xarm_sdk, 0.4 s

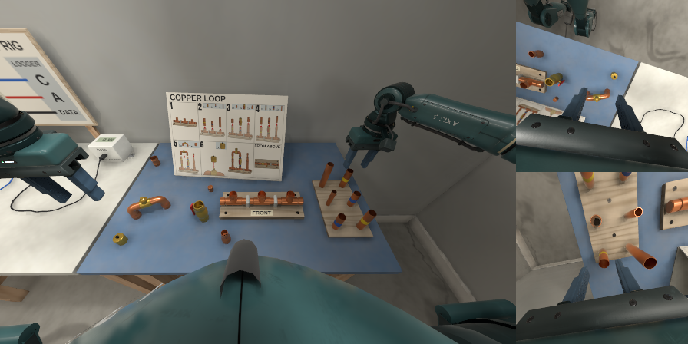R 489 -346 123, -1 2 -100, 2 100 2, 48. L 328 319 238, 1 0 -100, 0 100 0, 52. Base. Head -4 46. Camera 110 -6 502, 69 -5 -72, -7 -100 0
right.set_servo_cartesian([489.1, -346.4, 122.6, 178.7, -0.8, 178.8])
right.set_gripper_position(373)
left.set_servo_cartesian([328.4, 319.3, 237.6, 179.9, 0.3, 179.9])
left.set_gripper_position(403)
base.move(0.0, 0.0, 0.0)
head.move(-4.0, 46.0)

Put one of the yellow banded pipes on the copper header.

right.set_servo_cartesian([490.4, -342.6, 97.9, 178.7, -0.8, 178.3])
right.set_gripper_position(307)
left.set_servo_cartesian([328.5, 319.1, 237.6, 179.9, 0.3, 179.9])
base.move(-0.1, 0.2, 0.0)
